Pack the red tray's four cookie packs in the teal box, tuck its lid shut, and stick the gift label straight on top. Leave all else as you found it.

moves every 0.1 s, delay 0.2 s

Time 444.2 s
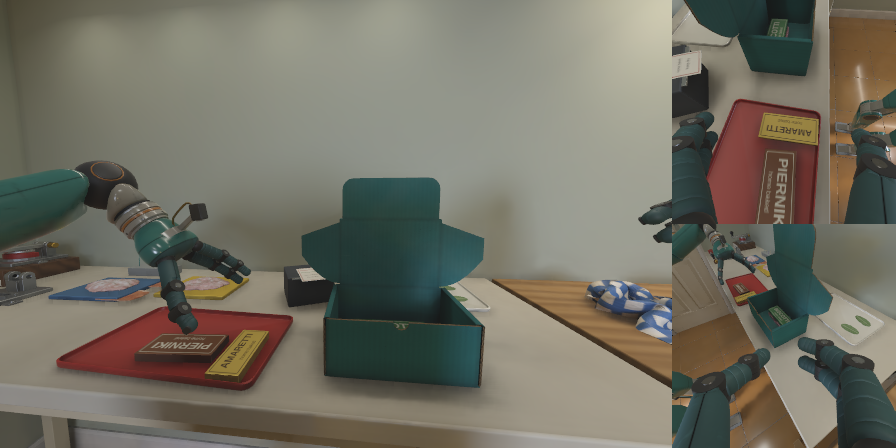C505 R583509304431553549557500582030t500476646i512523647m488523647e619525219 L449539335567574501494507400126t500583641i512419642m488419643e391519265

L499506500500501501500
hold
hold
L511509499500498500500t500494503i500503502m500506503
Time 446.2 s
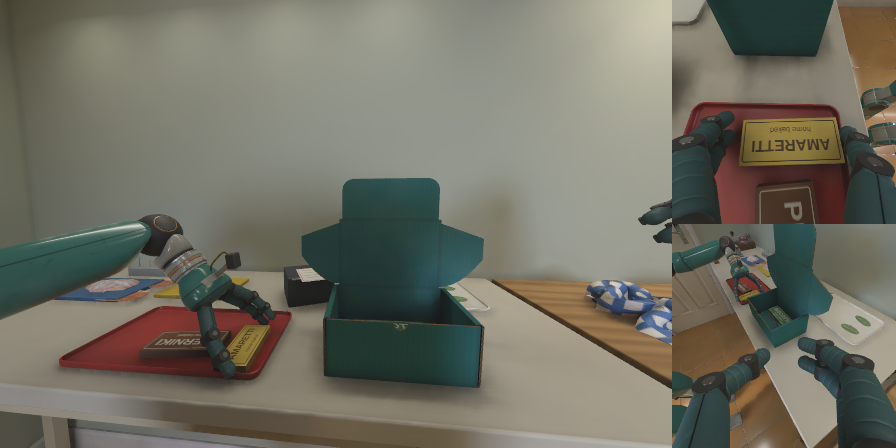C505 R583509304431553549557500582030t500476646i512523647m488523647e619525219 L460558340566575496488505401117t500572646i512438648m488437649e402524270

Lm500493498
Lt500495501i500503499m500501499
L499504501i500511500m500511500
L499501500t500491503i500502501m500504502
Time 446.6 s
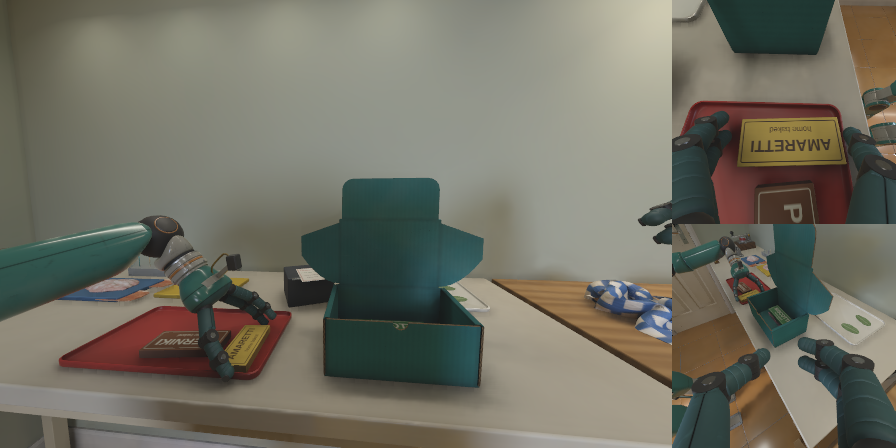C505 R583509304431553549557500582030t500476646i512523647m488523647e619525219 L460559340566575496488505401126t500575644i512432647m488432647e402524270

L499501500t500487504i500500502m500505503
Lt500485504i500501502m500506503
hold
L500499500
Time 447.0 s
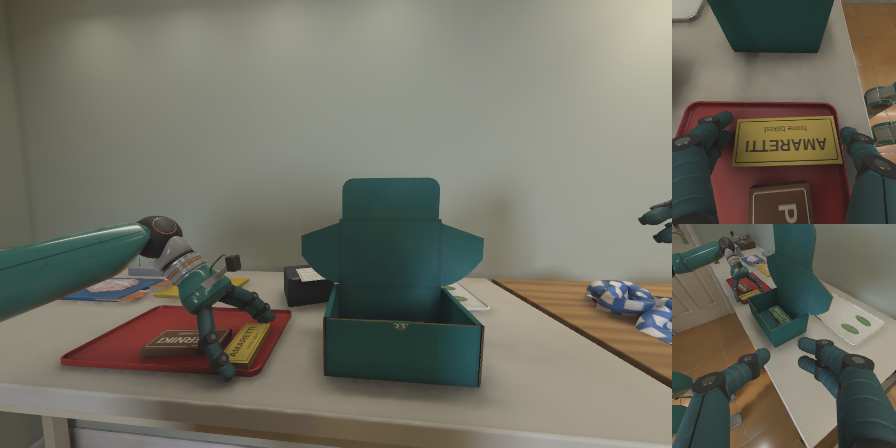C505 R583509304431553549557500582030t500476646i512523647m488523647e619525219 L460559340565576497489507401119t500570645i512436648m488432647e402524269

L500487500500497499500t500493501i500502500
L500472500500493499500m500506501
L503459498500487498500t500496500i500502500
L507454496500482498500t500497500i500502500m500504500
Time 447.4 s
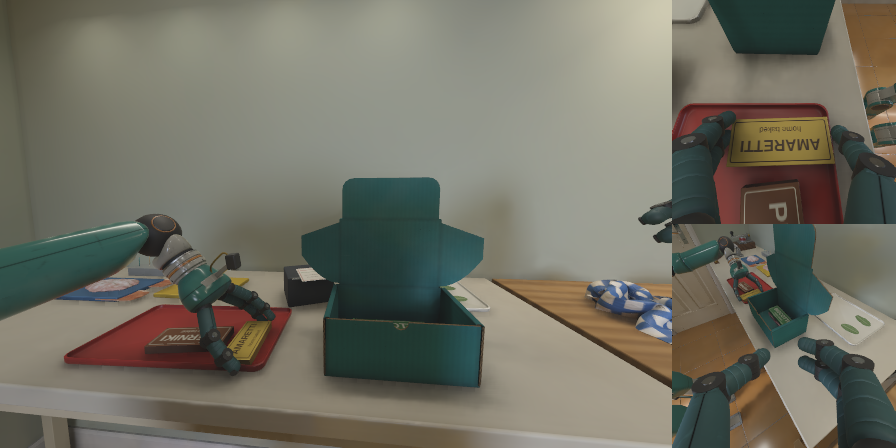C505 R583509304431553549557500582030t500476646i512523647m488523647e619525219 L460557340566575499491507401106t500561648i512439649m488436648e401524269

L511463495501478497500t500497500i500502500m500503500
L512478496501480497500t500502498i500499498m500499498
L507493497500489498500m500499498
Li500500498m500500498
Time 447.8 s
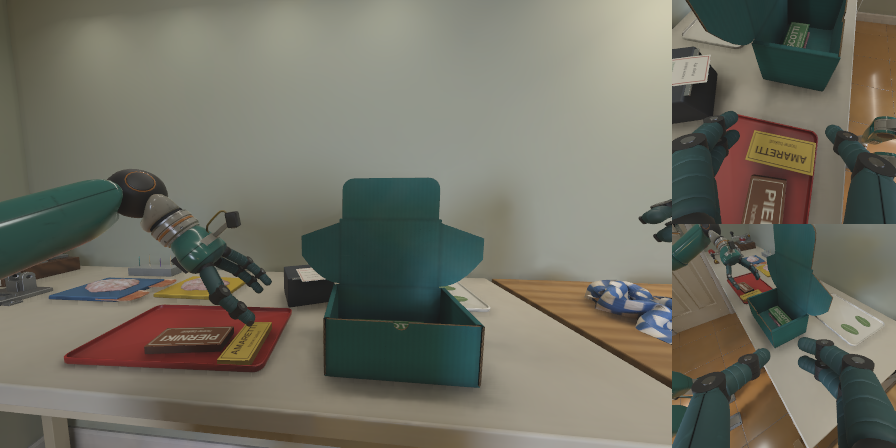C505 R583509304431553549557500582030t500476646i512523647m488523647e619525219 L463539339566573517517508402097t500556648i512442649m488442649e395524265

L500501500500500500500i500498499m500498499
Lt500495500i500502500m500502500
L500500500t500500499i500502500
L493500502500504500500t500503500i500501500m500501500
L483500504499510501500t500509500i500494500m500494500
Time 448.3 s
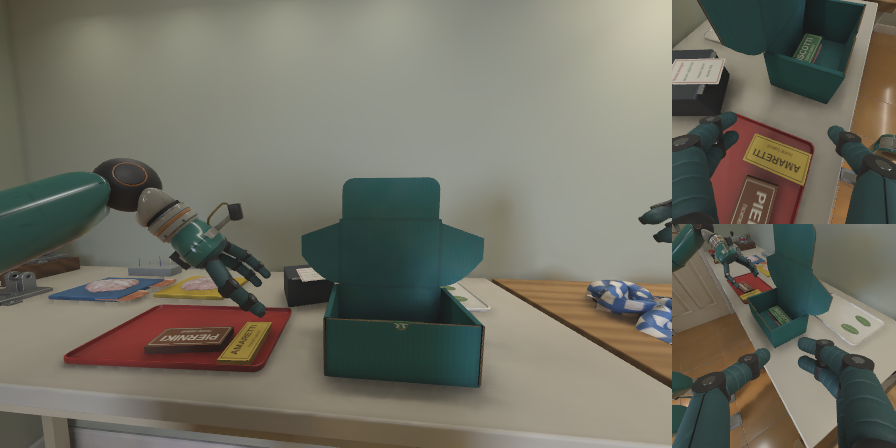C505 R583509304431553549557500582030t500476646i512523647m488523647e619525219 L464537338565572524526508404099t500557646i512441647m488441647e395526263

L472506506499517502500t500512500i500489500m500489500
L466514508499521502500t500510500i500490500m500490500
L469517507499520502500m500494500
L476516505499516502500i500498500
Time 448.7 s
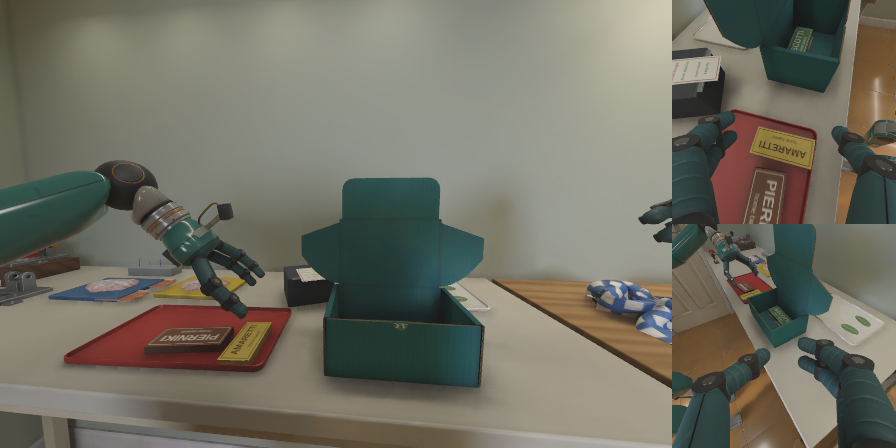C505 R583509304431553549557500582030t500476646i512523647m488523647e619525219 L457538340566574514512508401111t500565646i512436647m488437647e394522266

L486512502500509502500
L495505501500503501500
hold
L501500500
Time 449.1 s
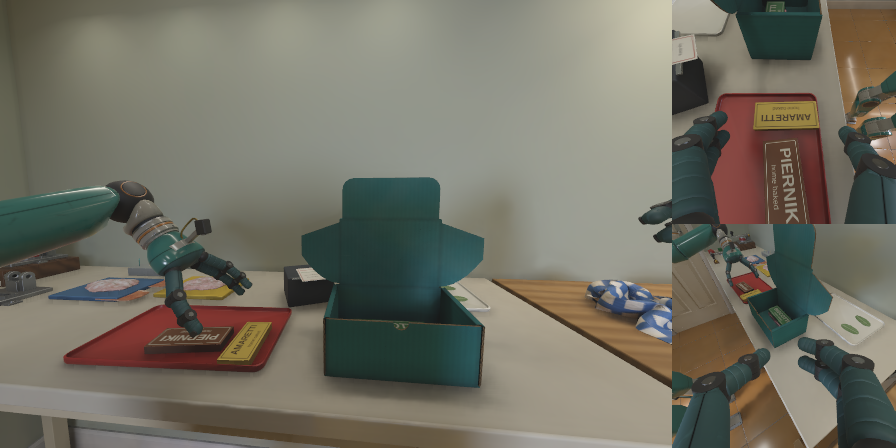C505 R583509304431553549557500582030t500476646i512523647m488523647e619525219 L447545342566575497488506401123t500571646i512431647m488430647e396516271

hold
L508507499500498500500
L519515499500496500500
L524520498500496500500
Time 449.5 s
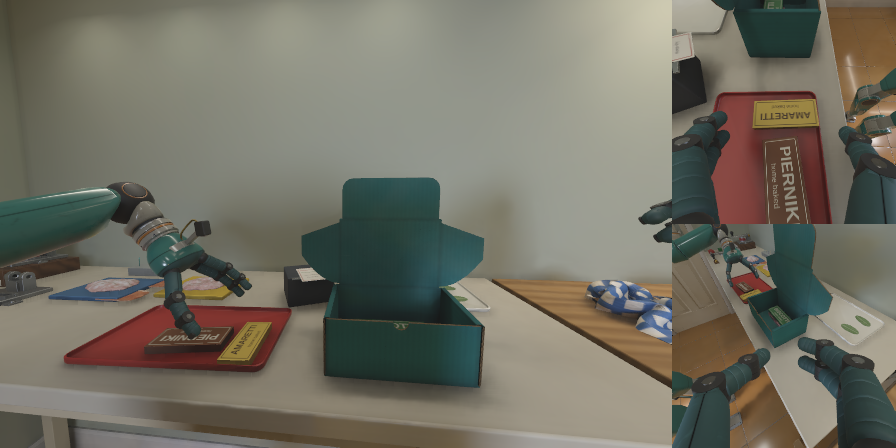C505 R583509304431553549557500582030t500476646i512523647m488523647e619525219 L447545342566575496488506401123t500571646i512430647m488430647e396516271

L523521499500496500500
L517520500
L511517502500499500500
L506510505
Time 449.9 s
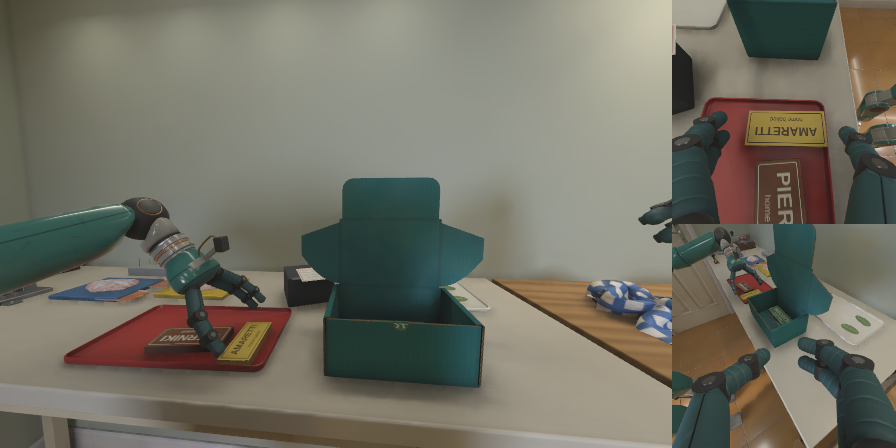C505 R583509304431553549557500582030t500476646i512523647m488523647e619525219 L456553341566575500493506400123t500571646i512430647m488430647e399522269

L503504507
L500501508
L500501508
L500501508
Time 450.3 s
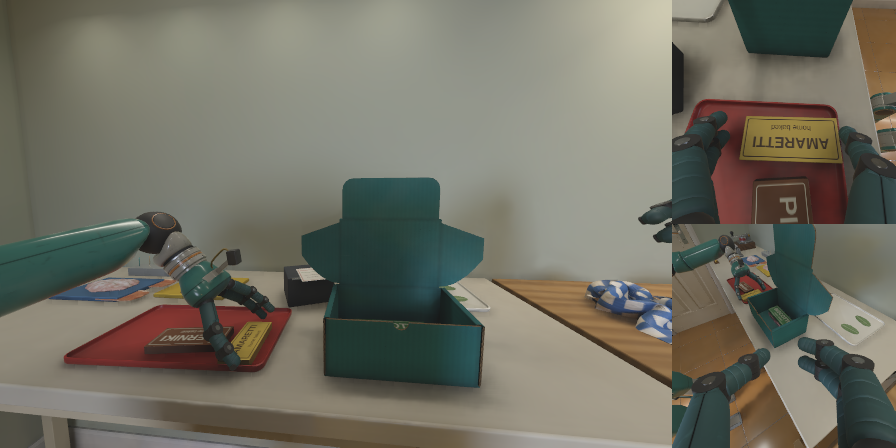C505 R583509304431553549557500582030t500476646i512523647m488523647e619525219 L459557343566575501494506400123t500571646i512430647m488431647e403523270

L500502508
L500505506t500499500
L500508503
L499508501t500496501
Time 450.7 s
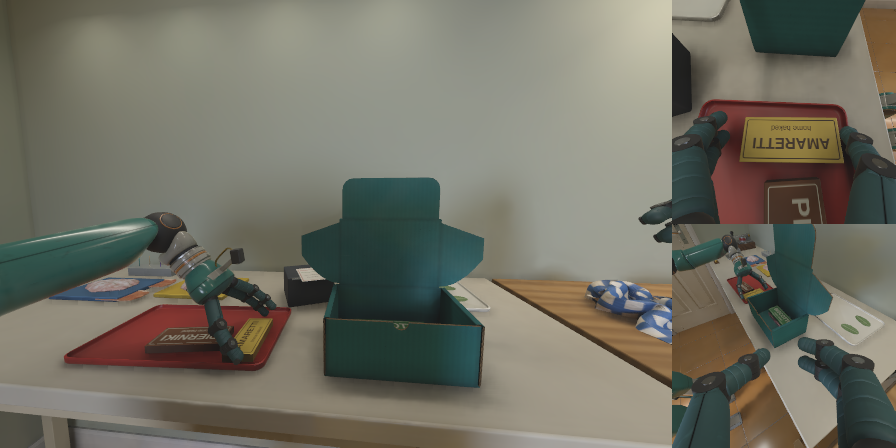C505 R583509304431553549557500582030t500476646i512523647m488523647e619525219 L459558347566575500494506400125t500572645i512430647m488431647e405521273

hold
L499507500t500494502
Lt500493502
Lt500494502i500502500m500501500
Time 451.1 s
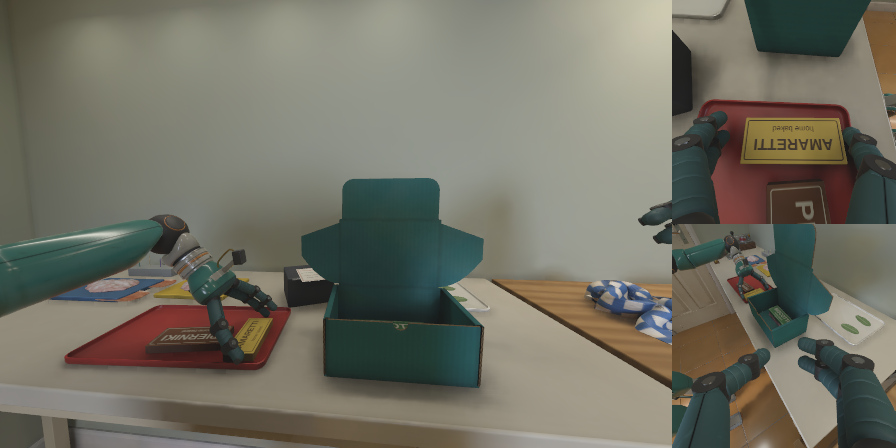C505 R583509304431553549557500582030t500476646i512523647m488523647e619525219 L459559348566575499494504400126t500574644i512430647m488431647e407520274

Lt500496502i500510500m500509500
L499504501i500512500m500511500
Lt500495502i500499500m500501500
Lt500491503i500497501m500497501
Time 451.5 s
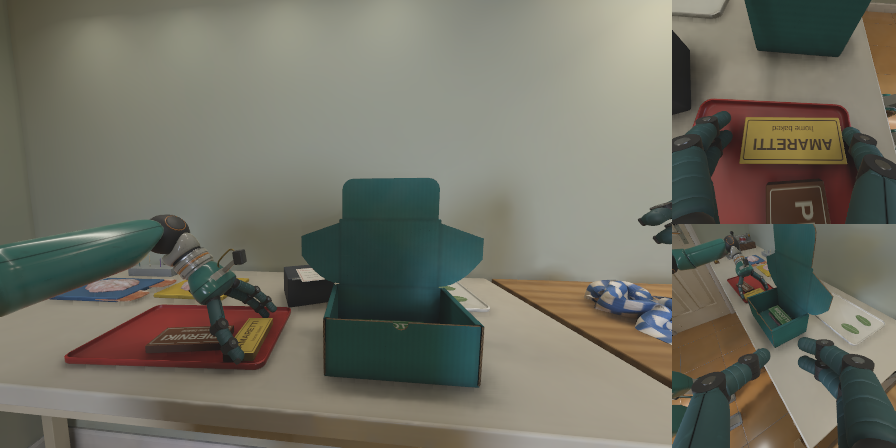C505 R583509304431553549557500582030t500476646i512523647m488523647e619525219 L459559347566575499494503400120t500574644i512437647m488436647e407520275

Lt500488503i500500501m500499501
L499504500t500486504i500505502m500504502
L500493501503497500500i500504501m500504501
L500477501503493500500
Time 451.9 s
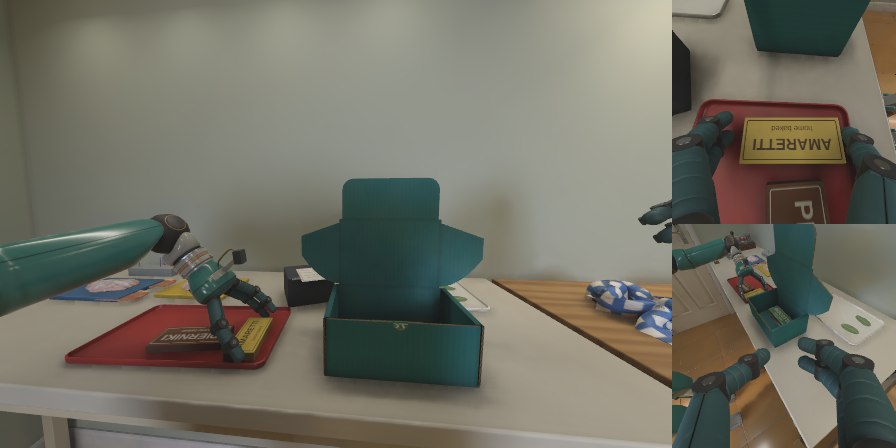C505 R583509304431553549557500582030t500476646i512523647m488523647e619525219 L459559347566575499494504400119t500572645i512437648m488436648e407520275

L503459498503487499500t500492501i500503500m500503500
L508451493502481498500
L514459489502476497500t500506497i500495498m500495498
L519473486502473497500t500501497i500499498m500499498
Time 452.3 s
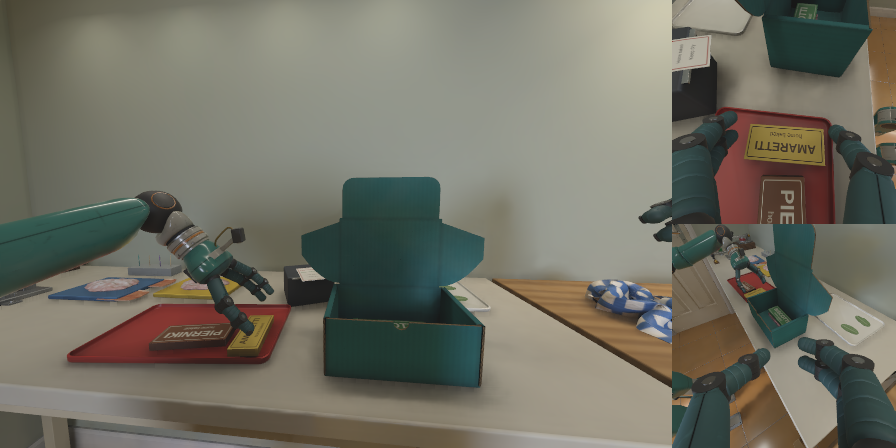C505 R583509304431553549557500582030t500476646i512523647m488523647e619525219 L460546347566575511509507401101t500559648i512441649m488440649e402521271

L522484484502472496500t500499498
L524487483503471496500t500496499i500503499m500503499
L525488482503471496500t500499500i500499500m500499500
L526488483502472496500t500496501i500502501m500502501
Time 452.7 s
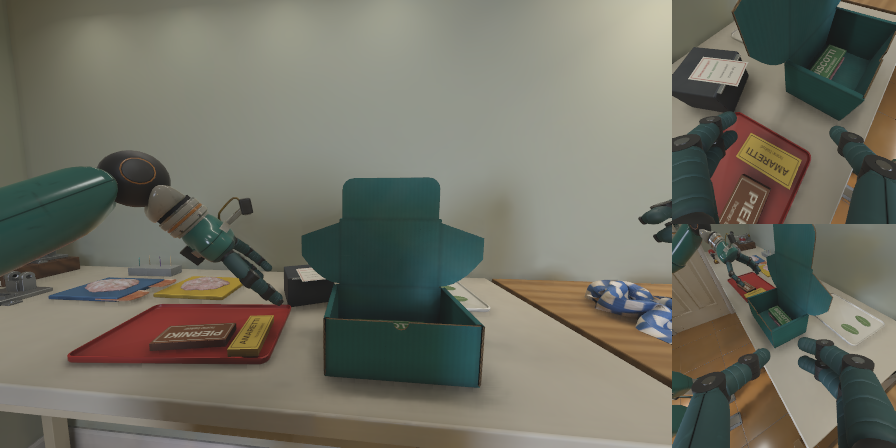C505 R583509304431553549557500582030t500476646i512523647m488523647e619525219 L469534340556570544554509416101t500559646i512441647m488440647e396529262

L534491487501471497500t500502500i500501500m500501500
L544494493499471499500t500498500i500504500m500504500
L555497499497473500500t500495500i500506500m500506500
L561502503496477501500t500501500i500500499m500500499
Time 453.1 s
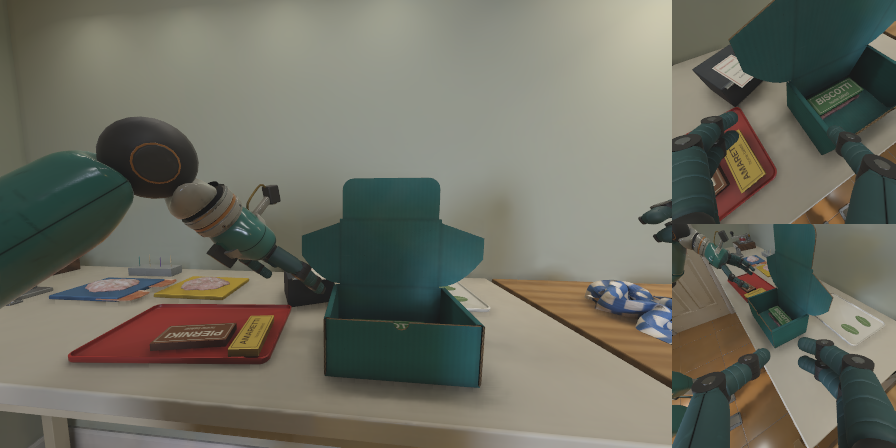C505 R583509304431553549557500582030t500476646i512523647m488523647e619525219 L481529335539567564582507443099t500558646i512442647m488441647e404534263

L563505506495479502500t500502500i500498500m500499500
L562505507494481502500e575477514
L554504505495484502500i500499500e563475509
L539503504496488502500
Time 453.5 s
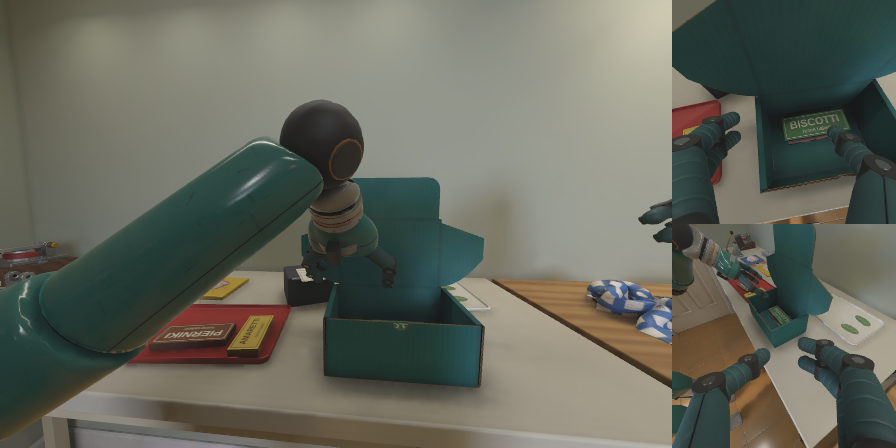C505 R583509304431553549557500582030t500476646i512523647m488523647e619525219 L507530337514572568596506474097t500558646i512443647m488443647e436531272

L522503502498493501500
L508501501
L500501501500500499500
hold
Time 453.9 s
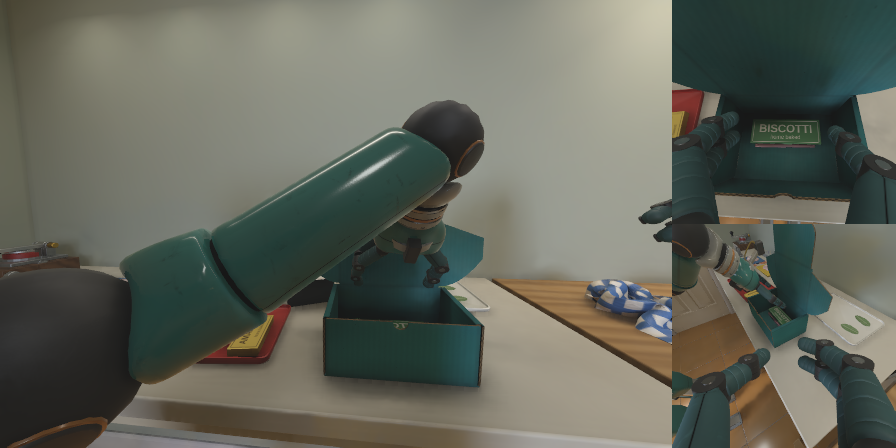C505 R583509304431553549557500582030t500476646i512523647m488523647e619525219 L522531338502575566599507489098t500558646i512443647m488442647e458522275

hold
L500500500
L495500500500502500500t500506500i500494500m500495500
L482500502500509500500t500511500i500487500m500488500
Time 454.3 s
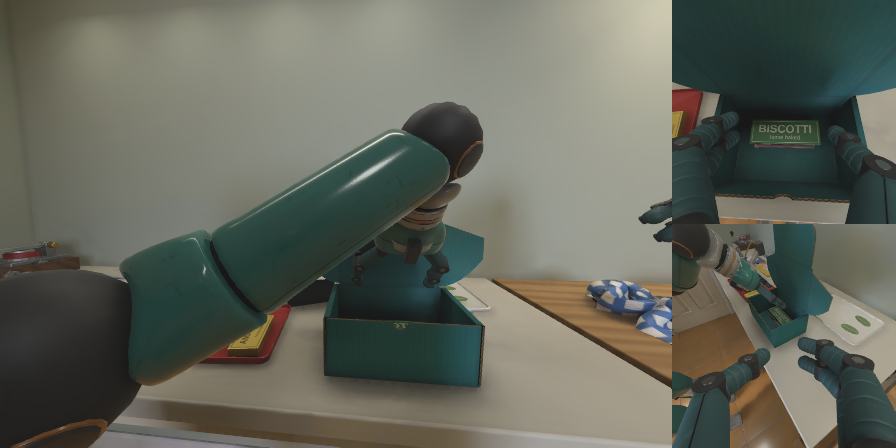C505 R583509304431553549557500582030t500476646i512523647m488523647e619525219 L522531338503575566599506489098t500558646i512443647m488442647e458522275

L466501504500517500500t500511500
L452501506499524500500e437515500
L444500507499529499500e428511497
L441500507499531499500e428507492
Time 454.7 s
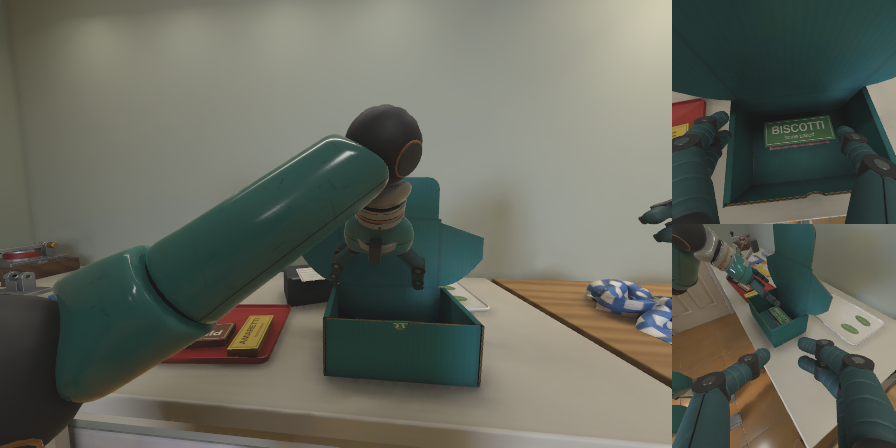C505 R583509304431553549557500582030t500476646i512523647m488523647e619525219 L512531339514575564595507471121t500569646i512431647m488431647e448526275

L441502507499530500500
L442505507500530499500
L441510507500531499500
L441515508500531499500
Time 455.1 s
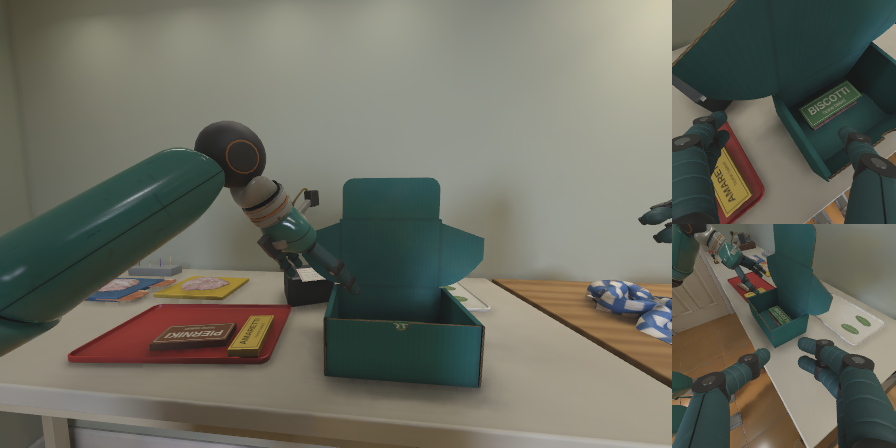C505 R583509304431553549557500582030t500476646i512523647m488523647e619525219 L487532342541576551573507432123t500570646i512430647m488430647e418529272

L443517508500530500500
L444519507500529500500
L447519507500528500500
L458515505500523499500
